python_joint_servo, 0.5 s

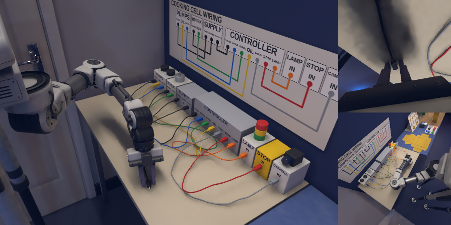R joints -51 85 99 141 -86 -69 17, 502 -177 15, -10 -33 -94, 96 -29 0, 24. Torso joints 577. Base. Camera 237 -749 715, 43 71 -56, 86 -52 0
arm.servo_j([-0.892, 1.487, 1.726, 2.464, -1.496, -1.201, 0.299])
arm.gripper.move(0.024)
torso.move(0.577)
base.move(0.000, 0.000, 0.000)

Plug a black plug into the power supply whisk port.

arm.gripper.move(0.000)
